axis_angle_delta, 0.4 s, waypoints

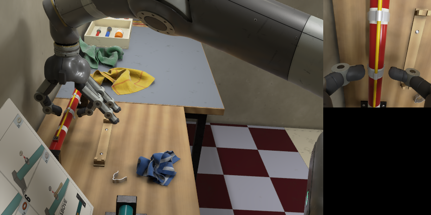R 757 -118 85, 0 -1 -100, -91 -42 0, 38, tips 0 -32 158, 30 123 159, 0 29 160, -30 123 158. Base. Camera 235 560 586, 31 -82 -48, -91 -40 9

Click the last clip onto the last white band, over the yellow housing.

position: -1.4 0.5 3.9; rotation: 0.02 -0.01 1.00 13.5; gripper: 4.0; thumb: 0.0 0.0 0.0; index: 0.0 0.1 -0.1; middle: 0.0 0.1 0.0; ring: 0.0 0.2 -0.1
base: 0.0 0.0 0.0
